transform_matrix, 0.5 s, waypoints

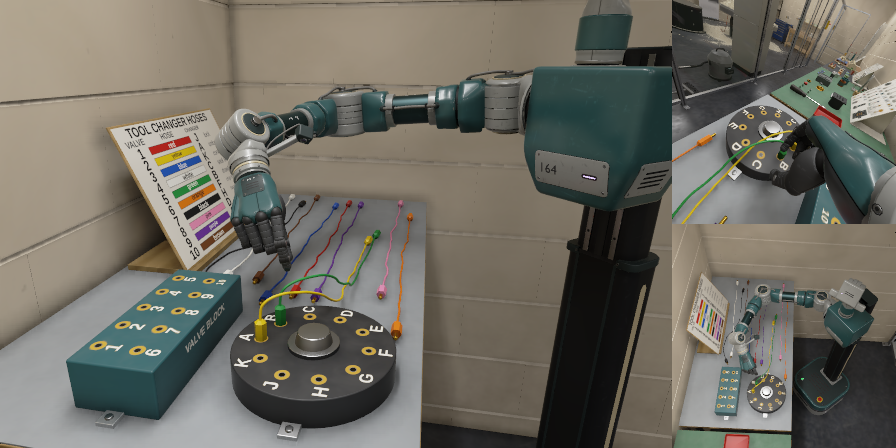R 560 -119 123, -22 23 -95, 41 91 13, 17, tips 16 24 125, 15 70 125, 6 43 73, -10 41 64, -21 39 58. Base. Camera 808 504 404, -45 -83 -32, -88 47 1
matrix: -0.887 0.406 -0.221 0.560 0.357 0.905 0.230 -0.119 0.293 0.125 -0.948 0.123; gripper: 0.017; thumb: 0.016 0.024 0.125; index: 0.015 0.070 0.125; middle: 0.006 0.043 0.073; ring: -0.010 0.041 0.064; little: -0.021 0.039 0.058
base: 0.000 0.000 0.000

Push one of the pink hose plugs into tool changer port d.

matrix: -0.992 0.120 -0.032 0.515 0.117 0.989 0.085 -0.131 0.042 0.080 -0.996 0.134; index: 0.016 0.070 0.125; middle: 0.006 0.043 0.074; ring: -0.010 0.040 0.066; little: -0.021 0.039 0.059
